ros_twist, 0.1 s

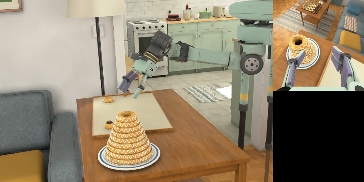R 929 -7 231, 65 -4 -76, 7 -99 11, 80. Base. Camera 1523 1100 614, -47 -83 -29, -86 51 -5

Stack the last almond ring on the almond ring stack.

twist: {linear: {x: -0.105, y: -0.223, z: -0.023}, angular: {x: -0.01, y: -0.01, z: -0.44}}
gripper: {position: 0.079}
cmd_vel: {linear: {x: 0.000, y: 0.000}, angular: {z: 0.00}}
